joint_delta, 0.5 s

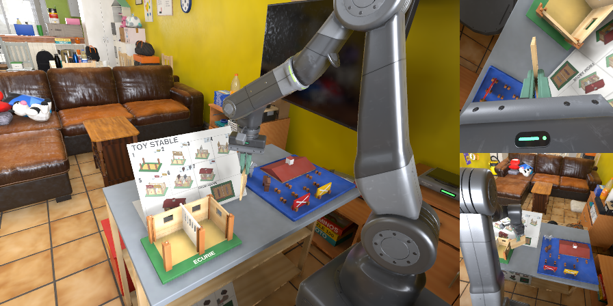R joints -15 29 95 -1 56 62, 496 47 979, 0 -1 -100, 73 68 -1, 5. Torso joints 465. Base. Camera -46 508 1383, 73 -53 -44, -57 -82 6

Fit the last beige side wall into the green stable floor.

R349526438508534438495 B500500500
